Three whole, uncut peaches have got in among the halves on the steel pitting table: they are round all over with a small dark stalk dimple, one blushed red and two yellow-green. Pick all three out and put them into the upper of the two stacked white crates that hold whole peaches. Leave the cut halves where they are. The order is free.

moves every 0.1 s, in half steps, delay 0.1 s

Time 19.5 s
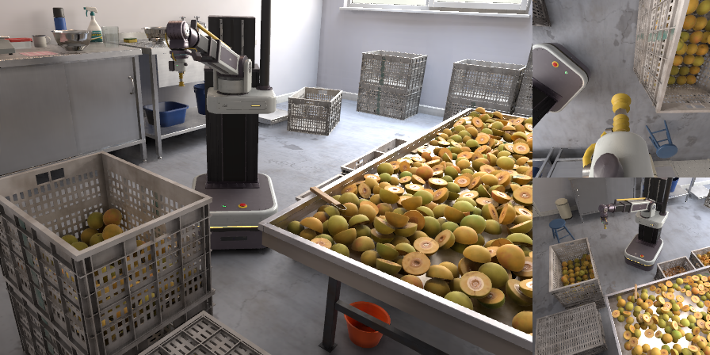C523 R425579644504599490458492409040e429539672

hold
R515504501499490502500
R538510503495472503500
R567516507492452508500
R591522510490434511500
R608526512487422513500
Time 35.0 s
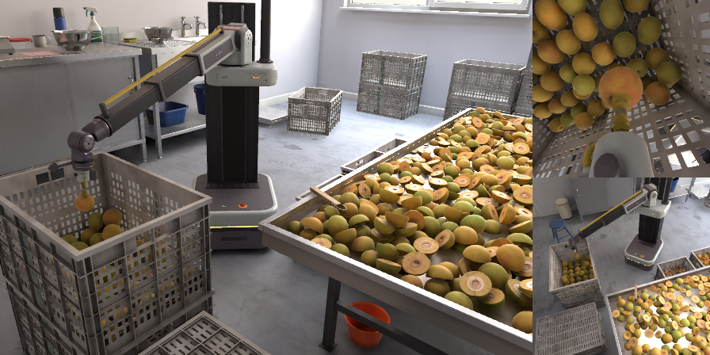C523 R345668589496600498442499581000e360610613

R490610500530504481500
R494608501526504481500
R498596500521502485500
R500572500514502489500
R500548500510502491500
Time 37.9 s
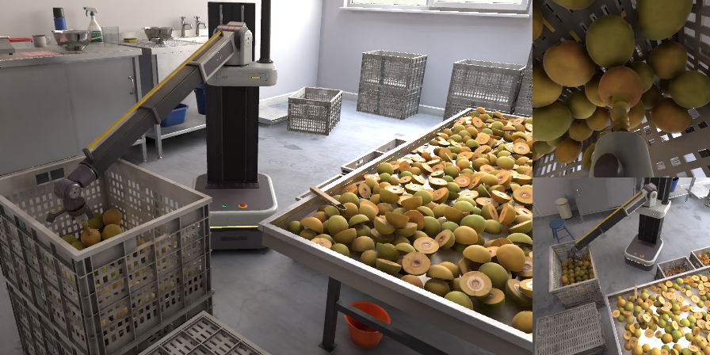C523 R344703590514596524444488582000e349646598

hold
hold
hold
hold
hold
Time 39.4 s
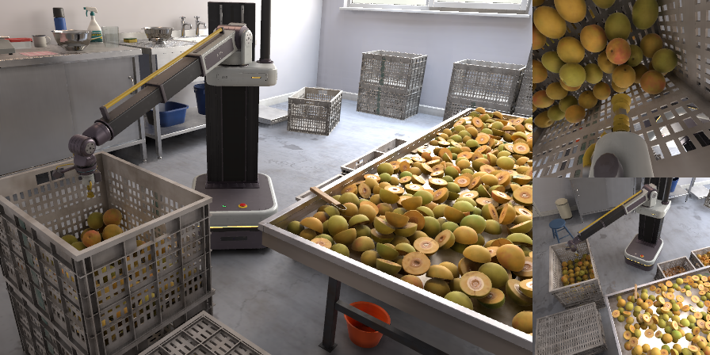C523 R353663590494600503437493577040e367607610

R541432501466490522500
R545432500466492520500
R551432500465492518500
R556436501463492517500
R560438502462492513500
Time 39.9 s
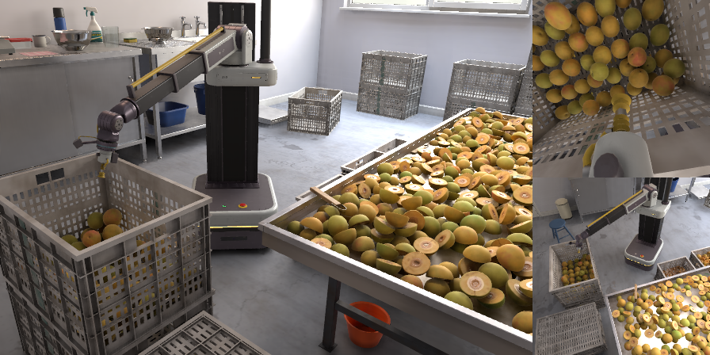C523 R365646590477593472431505573040e386594626

R568438502462492511500
R577438503461492509500
R585442503461494507500
R597446502462494505500
R603450502464492502500
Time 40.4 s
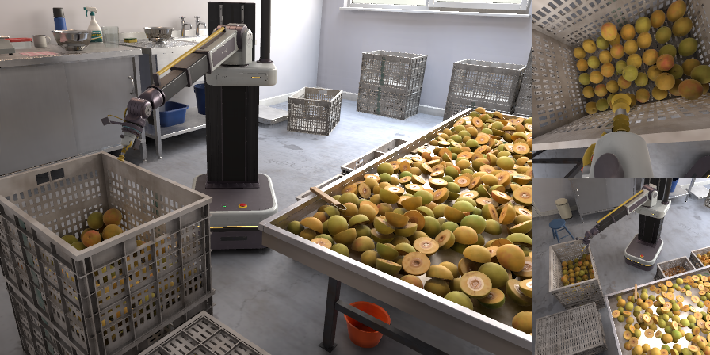C523 R385630591474577442426523564040e406587642

R607460502467490500500
R612468503471490499500
R613476502476490495500
R618482503480490494500
R618490503486488493500
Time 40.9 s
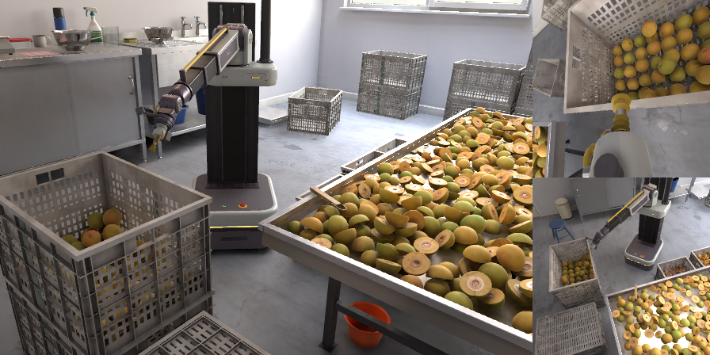C523 R414622592481561423422538550040e428586653

R616496504490488494500
R615500502492488494500
R618506503494486493500
R618508503499486494500
R618510503501486494500
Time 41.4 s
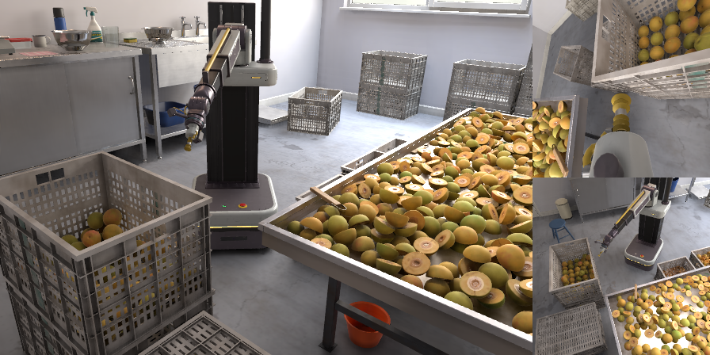C523 R440623593491557418420545540040e445588656

R618512503501486494500
R616512504499486494500
R618512503499486494500
R615510502501488494500
R615512502501486494500
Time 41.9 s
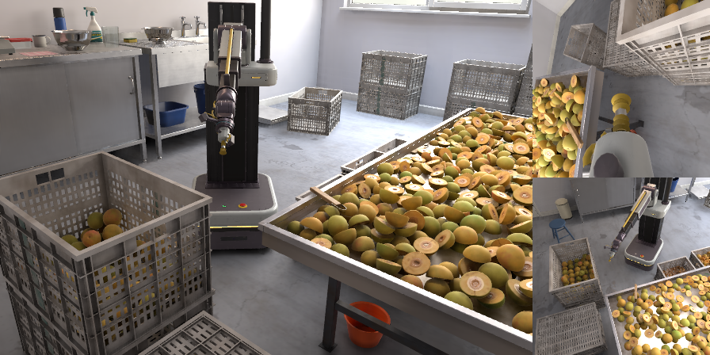C523 R470626594504557418418549530040e465590657

R616512504501486496500
R618512503501486496500
R620510503501486494500
R618510503501486494500
R618512503501488494500
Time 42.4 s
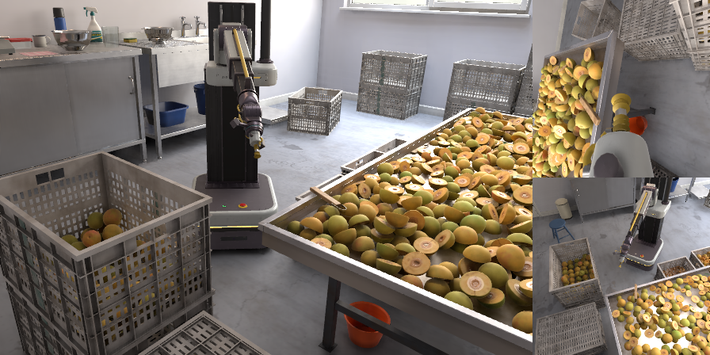C523 R503629595517557420417553520040e490593657

R617514501501488496500
R615514502501488496500
R617516499503488495500
R617518499503488493500
R616524495503488493500
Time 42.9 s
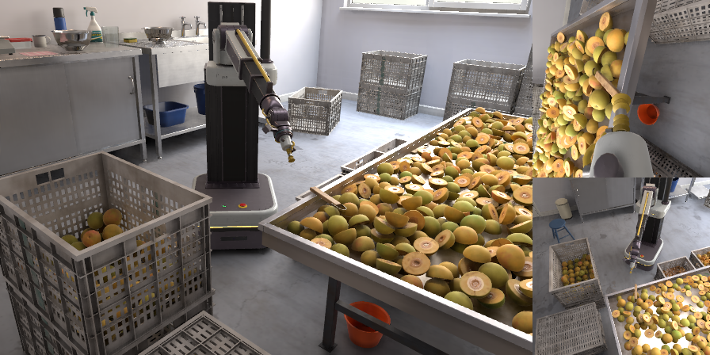C523 R532632595527558423418556513040e511597655

R614528494503488495500
R612532488503488495500
R607538485503490497500
R594546480503492497500
R580552475
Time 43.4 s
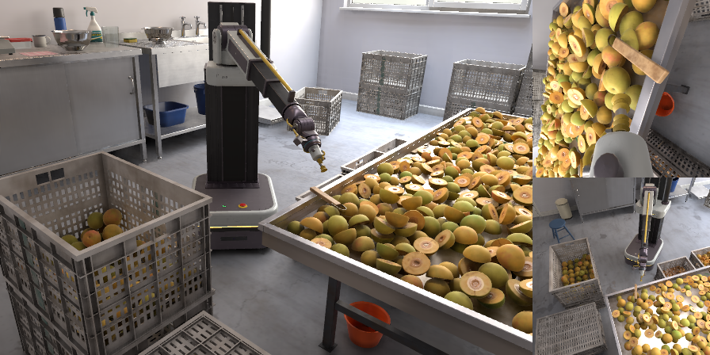C523 R557640593535559427419558508040e528603651

R551548474501496498500
R532540478502498500500
R511524487
hold
hold
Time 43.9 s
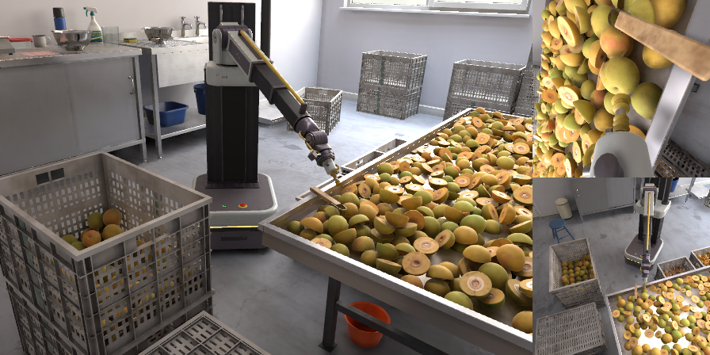C523 R568650588537559428419558507040e539612644

hold
hold
R509510488500498500460
R519520475
R521528468
R518524471
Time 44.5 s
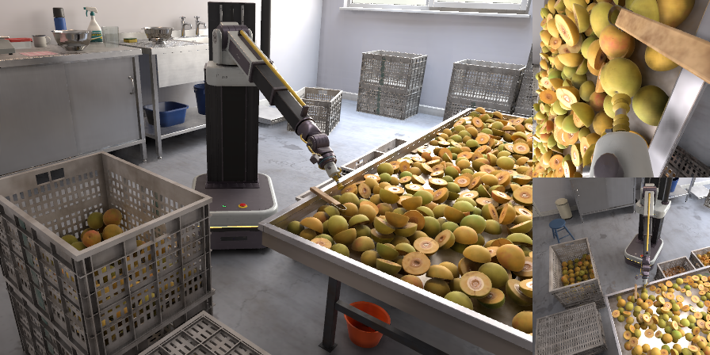C523 R570653584537559429419558506000e542615639

R512520474
R510516479
R506510488
hold
hold
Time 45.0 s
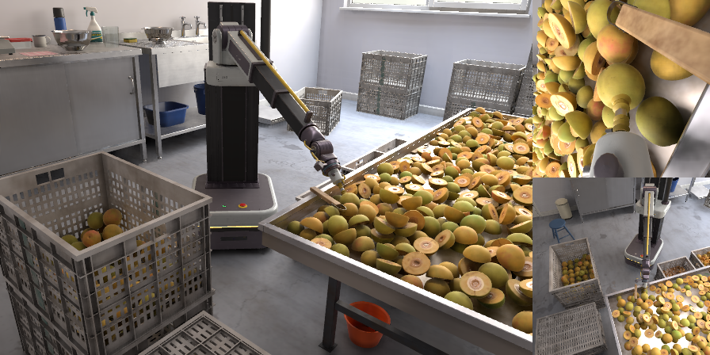C523 R572656580537559429419558506000e544618635

hold
R498480500
R494452499498500500500
R485420499496502499500
R478404501
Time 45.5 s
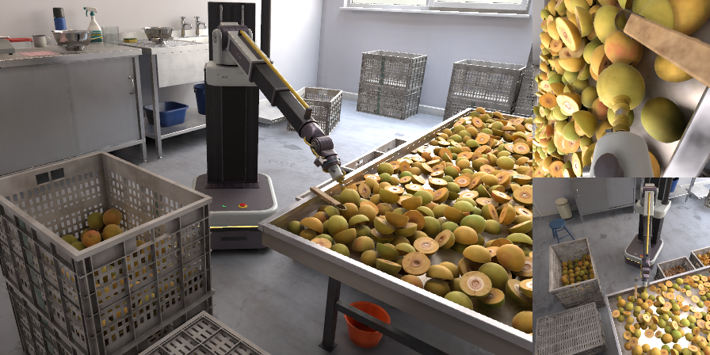C523 R571648580537559428419558506000e543611636

R461398501498504499500
R442402499496506499500
R423416497496506501500
R409432497497508503500
R398446495497510503500
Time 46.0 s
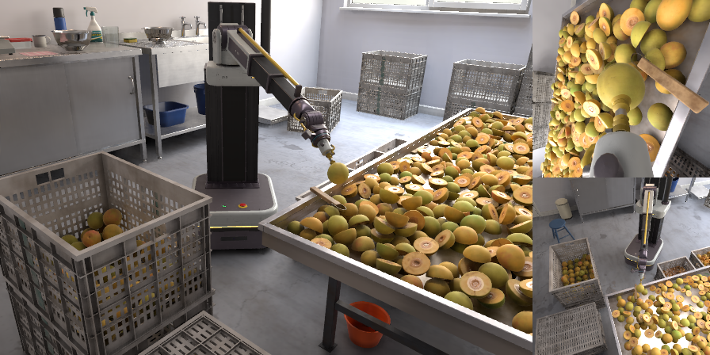C523 R558627580534557425419558508000e534595638

R390460497497510505500
R386472496499510504500
R384478496499510504500
R384486496499512504500
R386492496497512505500
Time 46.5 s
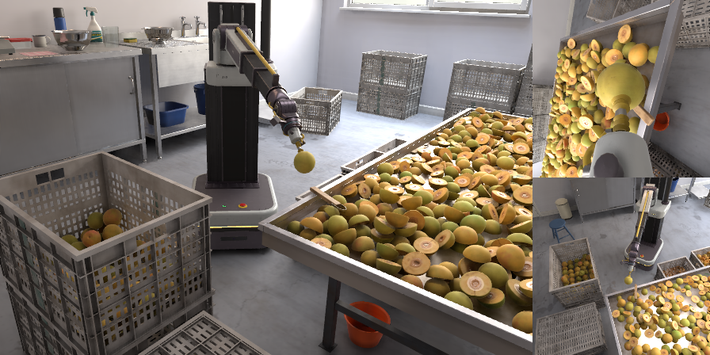C523 R527619578524557422418555515000e508585639

R386496496499512506500
R384500496499510506500
R382502497499512506500
R382504497499512504500
R382504497501512504500
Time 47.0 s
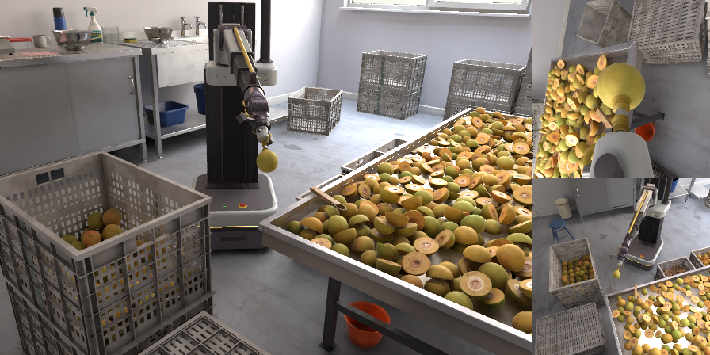C523 R498619577513558419418552523000e487585640

R384504496501512504500
R384504496501512506500
R384504496499512506500
R384504496499512506500
R384504496501512506500
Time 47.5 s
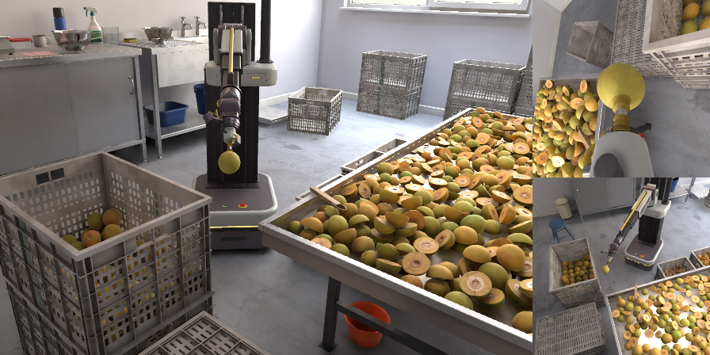C523 R471620576504558419418548531000e470586639

R382504495501512504500
R384504496501512504500
R384504496501512506500
R384504496501512506500
R384504496501512504500
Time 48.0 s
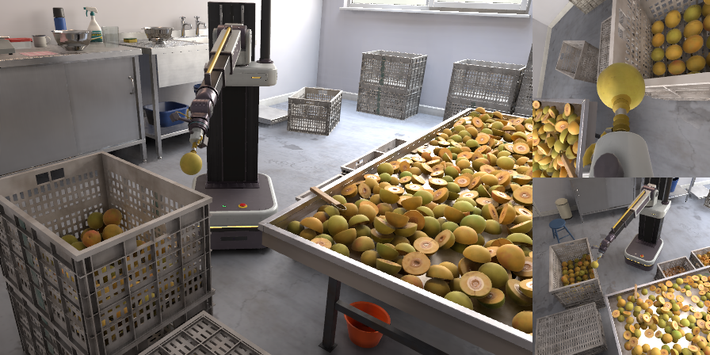C523 R439621574492559420420544541000e445587637

R384504496501512504500
R384504496501512506500
R384504496501512506500
R384504496503512503500
R386502496503510503500
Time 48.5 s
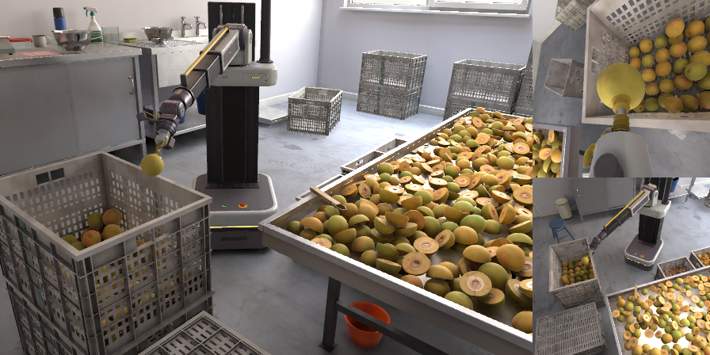C523 R412623573483560422423541548000e428588635

R384502496503510505500
R384504496501510506500
R388504497501510504500
R397504498501510504500
R411502498503508503500
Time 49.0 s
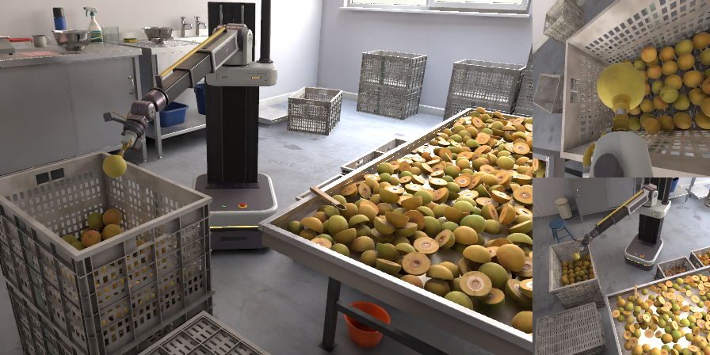C523 R383624572474561425426537556000e406588632

R432502498503506503500
R463500498
hold
hold
hold
R500500500
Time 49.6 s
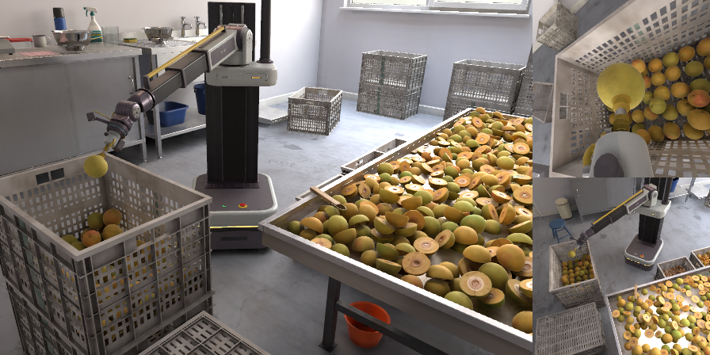C523 R371624572470562427427535559000e395589629

R498502499
R484520493509500496500
R468542485519502493500
R451566476528502489500
R445582474534504488500
R443594474536504485500
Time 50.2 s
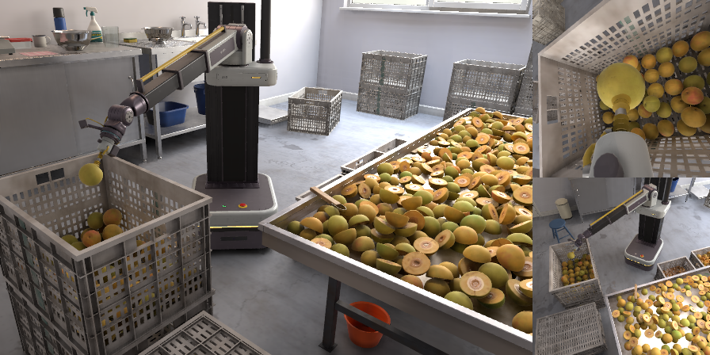C523 R366632569473571435429531563000e388592623

R445600474536504485500
R451606476535504484500
R456608479533504484500
R463610484529504485500
R470612486528504487500
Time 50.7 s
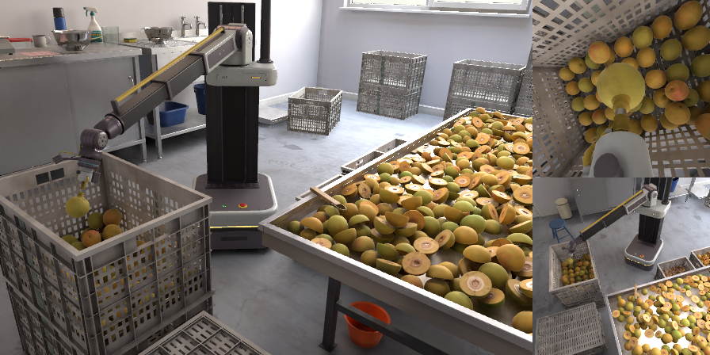C523 R353658562482590461435519573000e372608603

R479616490524504488500
R486614493520502489500
R493608497516502490500
R498596499515500492500
R500574500511500493500
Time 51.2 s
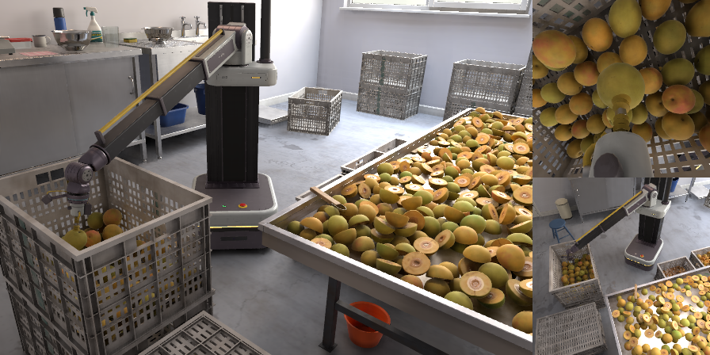C523 R347690560491598482438509578000e362635589

R500548500507500496500
R500524500
hold
hold
hold
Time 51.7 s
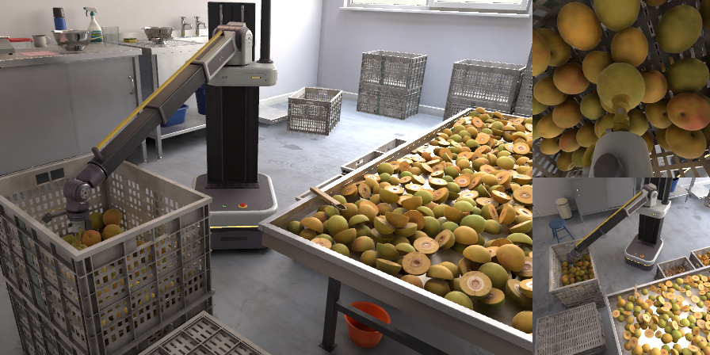C523 R347699560493599486438507579000e361642588

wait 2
R500502502
R499508502
R499508502
R500506500
R500504500
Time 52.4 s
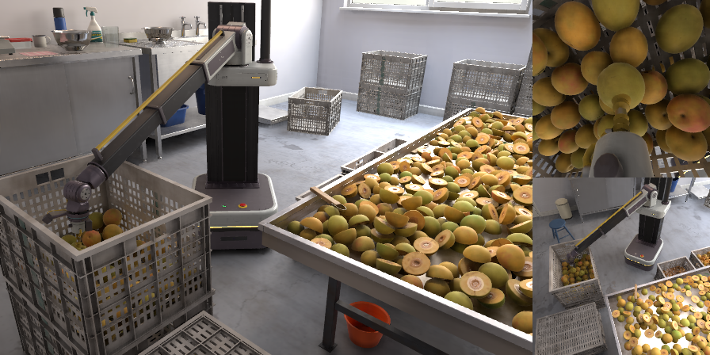C523 R347700560493599486438507579000e361643588

R500506500
R500506500
R500506500
R500498500
hold
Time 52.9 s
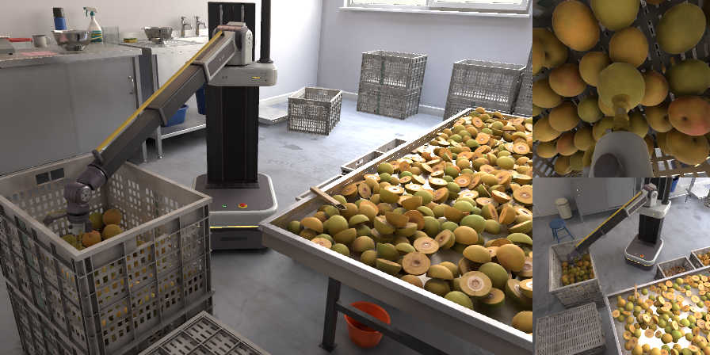C523 R347702560493599486438507579000e361644588

hold
hold
hold
hold
R500500500500500500530
hold
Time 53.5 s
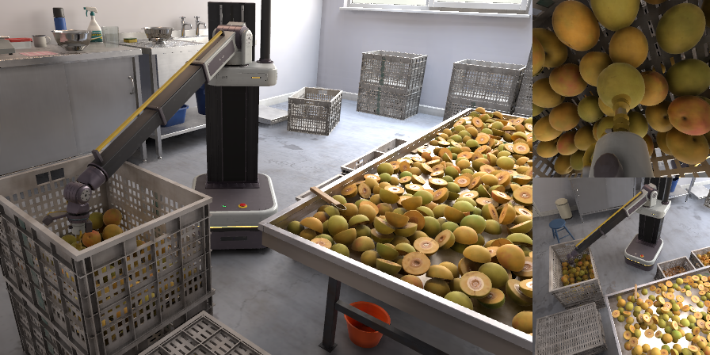C523 R347701560493599486438507579000e361644588

hold
hold
hold
hold
R500474500
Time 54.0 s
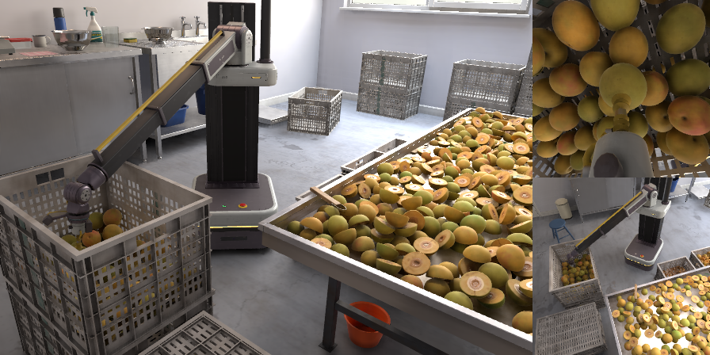C523 R347701560493599486438507579040e361644588

R502446500
R504416501498500500500
R512402506497498503500
R521388510491496506500
R532386513486494509500
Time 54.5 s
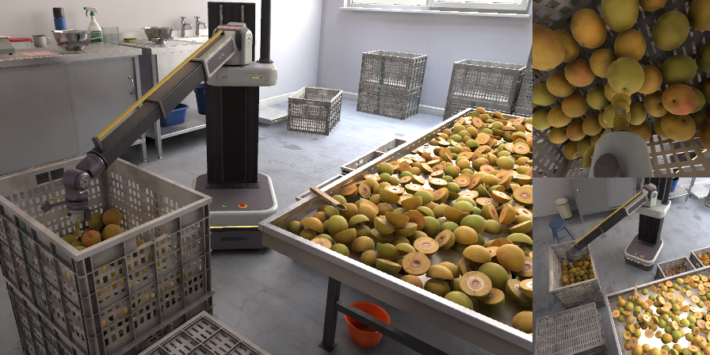C523 R349684561492598484438508578040e364625591

R543392517478494513500
R553396523475494514500
R562400527471492515500
R566404528467492516500
R575412530467492516500
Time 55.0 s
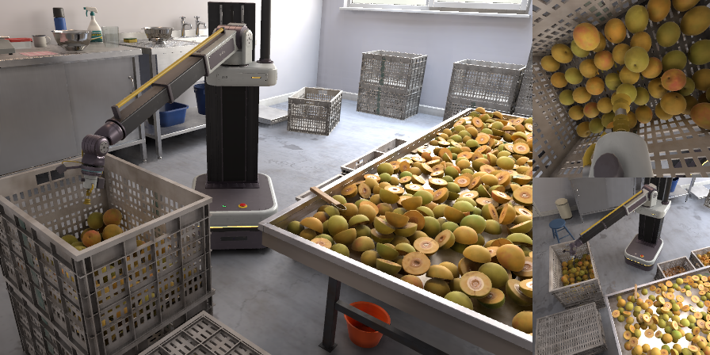C523 R361657566483591463432516571040e381604608

R577416531468494514500
R584422534470494511500
R589428537469492509500
R591436538473492506500
R595442539474492504500
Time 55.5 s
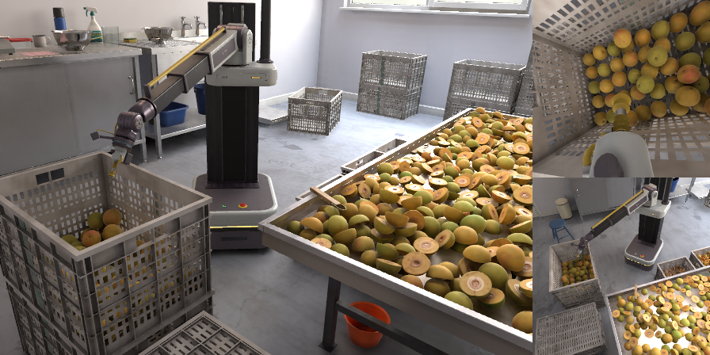C523 R382637575477576439426527561040e404593629

R600450540478494501500
R605458543480492501500
R605464543482492500500
R607470543484490500500
R609478544487490497500
